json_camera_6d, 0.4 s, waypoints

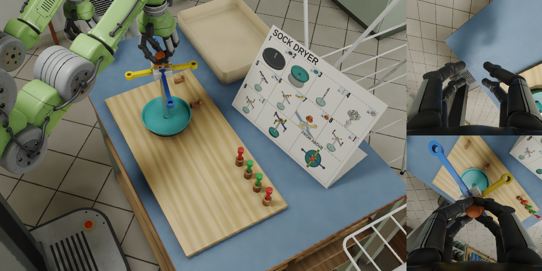R -117 -218 1180, 0 60 80, 95 26 -20, 0, tips 19 -8 145, 18 7 145, -18 9 145, -18 -11 146. L -392 -330 1447, 0 61 80, 99 10 -7, 31, tips 19 24 147, 18 -24 147, -18 -24 147, -18 24 147. Base. Camera 1108, 0 -60 -80
{"right": {"position": [-0.117, -0.218, 1.180], "rotation": [0.325, -0.755, 0.570, 0.946, 0.257, -0.199], "gripper": 0.000, "thumb": [0.019, -0.008, 0.145], "index": [0.018, 0.007, 0.145], "middle": [-0.018, 0.009, 0.145], "ring": [-0.018, -0.011, 0.146]}, "left": {"position": [-0.392, -0.330, 1.447], "rotation": [0.123, -0.789, 0.602, 0.992, 0.100, -0.071], "gripper": 0.031, "thumb": [0.019, 0.024, 0.147], "index": [0.018, -0.024, 0.147], "middle": [-0.018, -0.024, 0.147], "ring": [-0.018, 0.024, 0.147]}, "base": [0.000, 0.000, 0.000]}

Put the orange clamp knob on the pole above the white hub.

{"right": {"position": [-0.118, -0.217, 1.181], "rotation": [0.325, -0.756, 0.569, 0.946, 0.258, -0.197], "gripper": 0.000, "thumb": [0.018, -0.003, 0.142], "index": [0.018, -0.003, 0.141], "middle": [-0.018, -0.001, 0.141], "ring": [-0.018, 0.001, 0.141]}, "left": {"position": [-0.391, -0.330, 1.446], "rotation": [0.123, -0.789, 0.601, 0.992, 0.101, -0.070], "gripper": 0.031, "thumb": [0.019, 0.023, 0.147], "index": [0.018, -0.023, 0.146], "middle": [-0.018, -0.025, 0.148], "ring": [-0.018, 0.024, 0.147]}, "base": [0.000, 0.000, 0.000]}
